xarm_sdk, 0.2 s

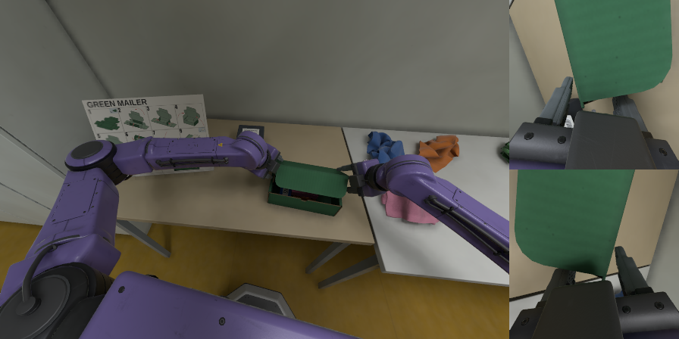R 528 -189 130, 49 29 -82, 71 40 58, 58. L 525 46 130, 51 -28 -82, -73 37 -58, 59. Base. Head 13 52. Camera 121 17 618, 61 14 -78, 23 -97 0
right.set_servo_cartesian([528.4, -189.0, 130.2, 144.8, -0.8, 119.6])
right.set_gripper_position(523)
left.set_servo_cartesian([525.0, 46.3, 130.3, -144.7, -1.1, -117.5])
left.set_gripper_position(531)
base.move(0.0, 0.0, 0.0)
head.move(13.3, 51.6)

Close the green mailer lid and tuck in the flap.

right.set_servo_cartesian([518.9, -191.5, 126.4, 155.2, -3.9, 120.5])
right.set_gripper_position(614)
left.set_servo_cartesian([522.3, 48.0, 121.4, -154.6, -3.8, -120.6])
left.set_gripper_position(528)
